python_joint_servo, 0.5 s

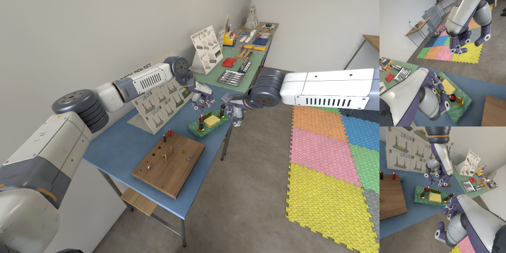R joints 114 28 -119 99 76 -45 57, 602 -51 951, 0 0 -100, 91 40 0, 10, tips 18 29 107, 17 65 108, 6 43 74, -10 41 66, -22 39 60. L joints 83 26 -77 64 96 -62 -21, 681 72 930, -6 -4 -100, -55 83 0, 3, tips 18 -33 106, 18 -58 108, 7 -45 63, -10 -43 56, -22 -42 51. Torso joints 631. Head 12 44. Camera 131 17 1347, 71 15 -69, 20 -98 0
right.servo_j([1.988, 0.486, -2.083, 1.735, 1.334, -0.780, 0.999])
right.gripper.move(0.010)
right.move_thumb(0.018, 0.029, 0.107)
right.move_index(0.017, 0.065, 0.108)
right.move_middle(0.006, 0.043, 0.074)
right.move_ring(-0.010, 0.041, 0.066)
right.move_little(-0.022, 0.039, 0.060)
left.servo_j([1.442, 0.446, -1.349, 1.123, 1.680, -1.084, -0.361])
left.gripper.move(0.003)
left.move_thumb(0.018, -0.033, 0.106)
left.move_index(0.018, -0.058, 0.108)
left.move_middle(0.007, -0.045, 0.063)
left.move_ring(-0.010, -0.043, 0.056)
left.move_little(-0.022, -0.042, 0.051)
torso.move(0.631)
head.move(0.206, 0.763)

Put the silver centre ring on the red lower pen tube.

right.servo_j([1.988, 0.486, -2.083, 1.734, 1.335, -0.779, 0.998])
right.move_index(0.018, 0.066, 0.108)
right.move_little(-0.021, 0.039, 0.060)
left.servo_j([1.411, 0.432, -1.333, 1.079, 1.705, -1.086, -0.397])
left.gripper.move(0.000)
left.move_thumb(0.018, -0.037, 0.104)
left.move_index(0.019, -0.052, 0.105)
left.move_little(-0.022, -0.042, 0.050)
